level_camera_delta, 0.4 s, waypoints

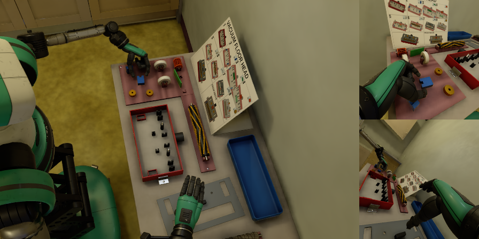R 86 1221 374, 15 77 62, 16 -64 75, 96, tips 15 -12 123, 21 106 124, 4 106 125, -13 107 122, -28 104 102. L -97 1378 956, 10 74 -67, -99 0 -14, 26, tips 15 -18 125, 15 -75 125, 7 -44 75, -10 -40 67, -21 -39 60. Base. Camera 2171, 5 88 47, 100 -5 0

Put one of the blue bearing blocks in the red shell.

Rt500500500i500500500r500500500l500500500 L501513489500500500499t500500500i500500500m500500500r500500500l500500500 B500500500
